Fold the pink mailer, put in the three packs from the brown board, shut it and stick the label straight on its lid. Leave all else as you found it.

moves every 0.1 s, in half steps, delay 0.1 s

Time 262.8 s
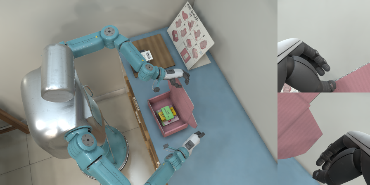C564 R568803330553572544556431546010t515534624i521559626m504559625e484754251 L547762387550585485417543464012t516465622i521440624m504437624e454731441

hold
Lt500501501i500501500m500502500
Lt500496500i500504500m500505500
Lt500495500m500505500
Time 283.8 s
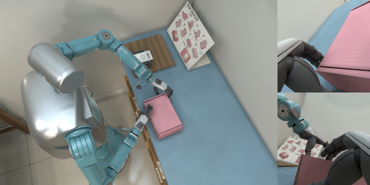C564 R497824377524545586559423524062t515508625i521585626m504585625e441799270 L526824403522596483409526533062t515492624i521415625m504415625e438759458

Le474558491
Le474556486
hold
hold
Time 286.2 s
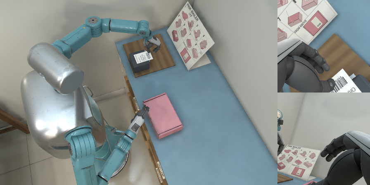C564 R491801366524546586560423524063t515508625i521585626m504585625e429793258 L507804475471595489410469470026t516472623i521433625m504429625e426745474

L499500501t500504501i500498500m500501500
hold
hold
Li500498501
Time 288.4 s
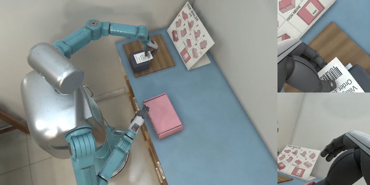C564 R491801366524546586560423524063t515508625i521585626m504585625e429793258 L504816474471595490410469469018t516470624i521438626m504436625e425750473

Li500506500m500505500
L500496500i500506500m500506500
L499498499t500501500i500502500m500506500
Li500501499m500505500
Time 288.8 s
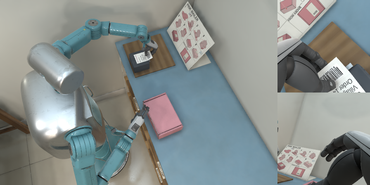C564 R491801366524546586560423524063t515508625i521585626m504585625e429793258 L504815474471595490410469469012t515470625i521442626m504442626e424750474

Li500500499m500506500
Lt501494499i500506498m500501499
L500500500t501488497i499510497m500502498
Lt502483495i499513496m500503497
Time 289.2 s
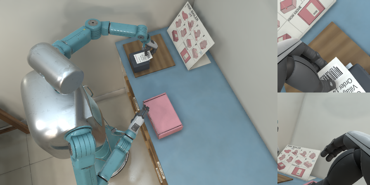C564 R491801366524546586560423524063t515508625i521585626m504585625e429793258 L504815474471595490410469469007t515468624i521444625m504447625e424750474

hold
Lt501487496
Li500506498
L497502500
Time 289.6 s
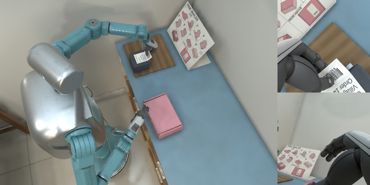C564 R491801366524546586560423524063t515508625i521585626m504585625e429793258 L504814474471595490410469469000t515463623i520450624m504449623e424750474

L497492500
L496480498t501488496i499507498m500503500e494484508
L492466497m500503499
L486460496t501489496i499508497m500504499
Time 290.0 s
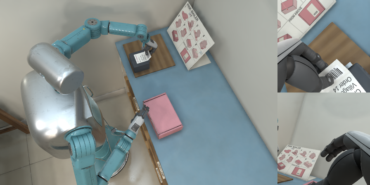C564 R491801366524546586560423524063t515508625i521585626m504585625e429793258 L503811474471595490410469469000t515462623i521450624m504449624e423747475

L476456491t501488496
L469452490i500508497
L471444491m501504498
L478438493499500501500
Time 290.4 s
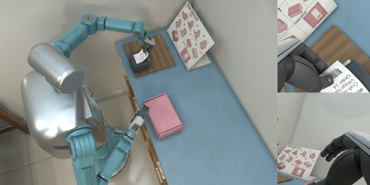C564 R491801366524546586560423524063t515508625i521585626m504585625e429793258 L498802472471595491410470469000t515462623i521451625m504450624e417743479

L486428493
L492424497
L496450498
hold
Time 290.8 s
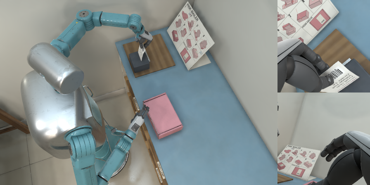C564 R491801366524546586560423524063t515508625i521585626m504585625e429793258 L495787471471595490410469469000t515462623i521451625m505450624e415738481

L500500500
L500500500
R504500502499500499500t500501500m500499500 L500498500500504500500
R526500512495500494500t500504500i500497500m500498500 L501492492507522502500
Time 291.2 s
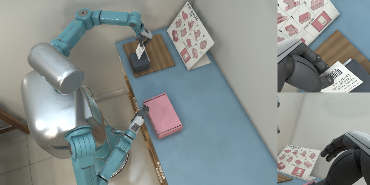C564 R491801366524546586560423524063t515508625i521585626m504585625e429793258 L495786471471595490410469470000t515462623i521451625m505450624e415738481

R551498522489500488500t500501500i500498500 L501486486513540502500e509486498
R564498527484500485500t500504500i500497500m500498500 L503486482515550502500e509484498
R564498527483500483500t500511499i500493499m500495499 L503488482517552504500
R564498527483500483500t500501500i500499500m500499500 L501492483517552504500
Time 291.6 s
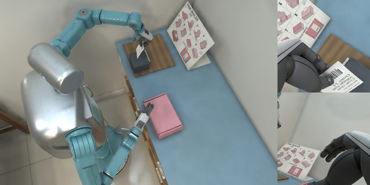C564 R502801371528551582553421531057t515511625i521583626m504583625e439797265 L495784469469595508405469494000t515462623i521451625m505450624e417735480

R565498525481500485500t500506500i500496500m500497500 L502496485515552505500
R565498525480498486500t500496500i500503500m500501500 L504498486515550505500
R565498525477498486500t500498500i500501500m500499500 L505500485518550505500
R564498524475496484500 L504500483518552505500
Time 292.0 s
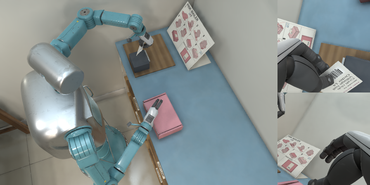C564 R516800376533558574543421543051t515515625i521580625m504581625e453797271 L495782467473591531410465526000t515462623i521451625m505450624e419735479

R561500524474494486500t499500500i500499500m500499500 L504502486517552507500
R558502523474492488500 L505502488517550507500
R555504523472492490500t500502500i500498500m500499500e577466520 L507504486517550507500m500505498e510492494
R554506519472490490500t501505500i500497500m500498500e574460517 L507504486518550505500e509490495
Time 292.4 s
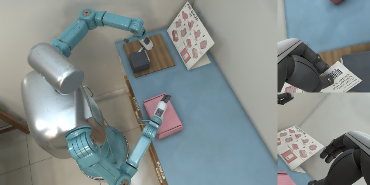C564 R529801381536568564533427560052t515514625i521580625m504580625e470791275 L497783464485585551427456552000t515462623i521451625m505450624e422734478

R548508519472488490500t500502500i500498500e576450516 L507506486517552504500
R546508516472488493500t500506500i500496500m500498500 L508506485515552505500
R543508515472488493500t500501500i501499500m500498500 L509508486517550507500
R542506514473486494500t500504500i500498500 L511508488517550507500
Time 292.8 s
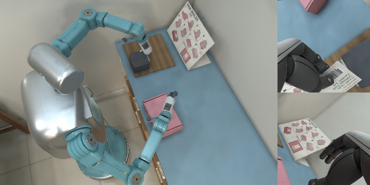C564 R540803385536578552523439576045t515518625i521577625m504578625e485780279 L499783462504578563452446569000t516462623i521451625m505451624e424733476

R540504512473484494500t500499500m500498500 L511508488518550505500
R536504508473484494500 L511510488518552505500
R531508508475484496500t500499500i500499500m500498500 L511512488517552507500
R527510506475482498500 L511512488517550507500
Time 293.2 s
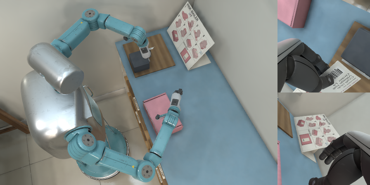C564 R548805386535585540511454588043t515518625i521576625m504576625e496768284 L503785459526569567483435574000t516462623i521451625m505451624e426734475

R522510504475480498500t500501500i500498500m500498500 L512514487517550507500
R518510503476480497500t500505499i500497500m500499500 L512516487518550508500
R513512502477480499500t500502500i500498500m500498500 L512516487518552508500e510496494
R511512501477478499500t500506499i500496500 L512518487517552507500
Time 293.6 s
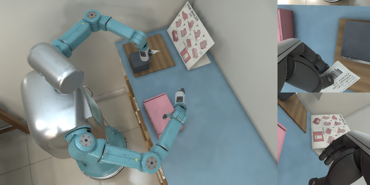C564 R552807387532590529497471596039t515520624i521573625m504574625e500763293 L506788456547563562513426565000t516462623i521451625m505451624e428734474

R509510498479478500500t500501500i500499500m500498500 L512518487517550507500
R503508497480478502500t500504500i500497500 L512522487515550508500
R500508497480476502500t500499500i501500500m500498500 L512522487515552508500
R498506494482474500500t500502500i500497500m500499500 L512522487517552507500t502488496m500505497
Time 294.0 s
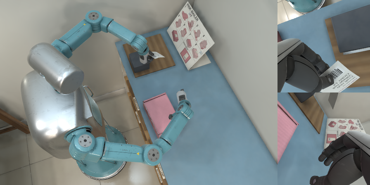C564 R553810386527594519481486597033t515523624i521571625m504572625e502760301 L509792453565560548539420546000t516462623i521451625m505451624e430735472

R496504493484476500500t500499500i500501500 L513522488518548505500
R498502494490484501500 L510514491511530504500
L504504496
hold
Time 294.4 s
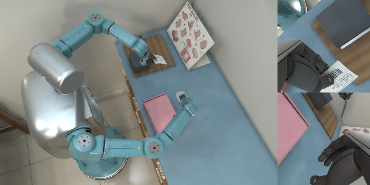C564 R553811385524596514467494594033t515523624i521571625m504571625e503758306 L512796450574558534552418525000t516462624i521451625m505451624e431736471

R499500501
R499498501
R500488500e490506509 L500488500e496510498
R500472500e478508520 L500472500e490516495
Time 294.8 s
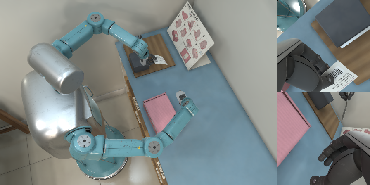C564 R552810385524596514467495594034t515523624i521571625m504571625e502759306 L512796450574558534552418525000t516462624i521451625m505451624e431737471

R497464500e473500527 L499462501e491514492
R499468499e476496527 L499468501e492512488
R501482499e480500526 L500482500e495518488
Re488508519 Le499520493
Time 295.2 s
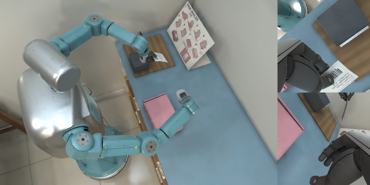C564 R552803385524596515467494594034t515523624i521572625m504571625e497758312 L512788450574558534552419526000t516462624i521451625m505451624e429740469

hold
R500500500
R500498500500500500500
hold
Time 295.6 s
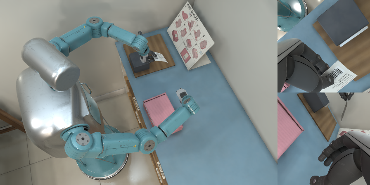C564 R552803385524596514467494594034t515523624i521572625m504571625e497759313 L512788450574558534552418526000t516462624i521451625m505451624e429741469

B498497500
B492487499
B484473498
B477462497
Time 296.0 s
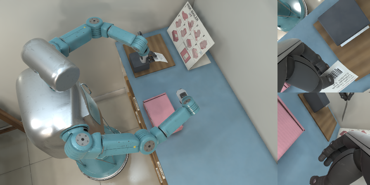C564 R552803381524596514467495594034t515523624i521572625m504571625e496759306 L512789447574558534552419526000t516462624i521451625m505451624e428741462

B473455497
B472454497
B475458497
B480467498
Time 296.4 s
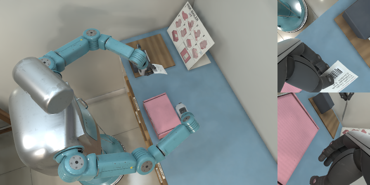C564 R549803356524596514468494594034t515523624i521572625m504571625e492759282 L509788422574558533552418525000t516462624i521451625m505451624e426741439

B487479499
hold
hold
hold
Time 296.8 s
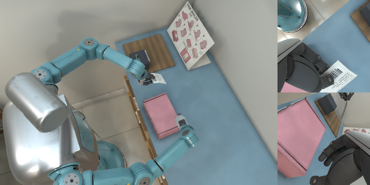C564 R548803346524596514468494595034t515523624i521572625m504571625e491759276 L508788412575558533552418525000t516462624i521451625m505451624e426741433

hold
hold
hold
hold
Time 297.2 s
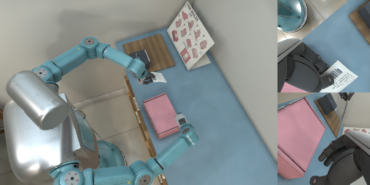C564 R548803347524596514468494595034t515523624i521572625m504571625e491759276 L508788413575558533552418525000t516462624i521451625m505451624e426741433

hold
hold
hold
E489503
